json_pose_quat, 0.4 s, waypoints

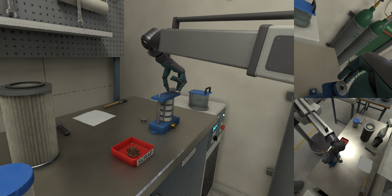R 740 -300 165, 0 0 -100, -59 -81 0, 34, tips 14 23 121, 24 72 123, 6 73 123, -8 29 71, -18 31 62. Base. Camera 330 340 319, 64 -72 -26, -74 -67 4
{"arm": {"position": [0.740, -0.300, 0.165], "rotation": [0.001, -0.950, 0.312, 0.002], "gripper": 0.034, "thumb": [0.014, 0.023, 0.121], "index": [0.024, 0.072, 0.123], "middle": [0.006, 0.073, 0.123], "ring": [-0.008, 0.029, 0.071], "little": [-0.018, 0.031, 0.062]}, "base": [0.000, 0.000, 0.000]}

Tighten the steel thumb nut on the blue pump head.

{"arm": {"position": [0.739, -0.300, 0.165], "rotation": [0.004, -0.999, 0.036, 0.003], "gripper": 0.035, "thumb": [0.015, 0.022, 0.122], "index": [0.023, 0.073, 0.123], "middle": [0.006, 0.074, 0.123], "ring": [-0.008, 0.030, 0.076], "little": [-0.018, 0.032, 0.068]}}
